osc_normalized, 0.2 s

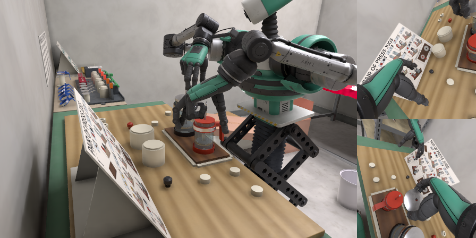R 404 81 257, 0 0 -100, 78 63 0, 65, tips 15 6 125, 24 86 125, 6 87 125, -10 43 56, -22 41 51. L 513 322 225, 1 0 -100, -76 65 -1, 96, tips 15 10 124, 24 -103 125, 6 -104 125, -10 -40 66, -21 -39 60. Base. Camera 799 831 466, -38 -85 -36, -92 40 1

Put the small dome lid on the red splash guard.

[-0.085, 0.134, -0.066, -0.010, -0.001, 0.102, -0.05, 0.000, 0.000, 0.000, 0.000, 0.000, 0.000, 0.000, 0.000, 0.000, 0.000, 0.000, 0.000, 0.000, 0.000, 0.000, 0.000, 0.000, 0.000, 0.000, 0.000, 0.000, -1.00, 0.000, 0.000, 0.000, 0.000, 0.000, 0.000, 0.000, 0.000, 0.000, 0.000, 0.000, 0.000, 0.000, 0.000, 0.000, 0.000, 0.000, 0.000]
